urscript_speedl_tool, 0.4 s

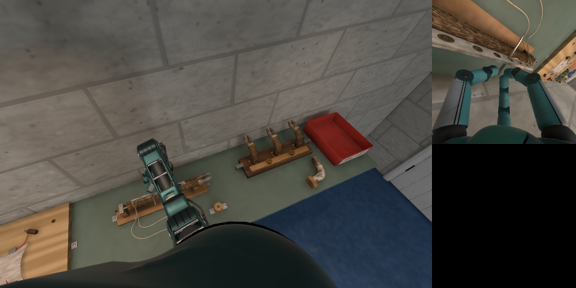R -270 753 332, -49 85 -20, -77 -53 -36, 9, tips 0 -21 152, 7 4 152, -7 4 153. Base. Head 17 54. Camera 860, 0 81 59, 100 0 0

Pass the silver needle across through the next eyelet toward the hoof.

speedl(in_tool([0.001, -0.004, 0.016, 0.01, 0.00, -0.01]), a=5)
rq_move(242)
set_thumb([0.000, 0.000, 0.000])
set_index([0.000, 0.000, 0.000])
set_middle([0.000, 0.000, 0.000])
set_base([0.000, 0.000, 0.000])
set_head([0.00, 0.00])
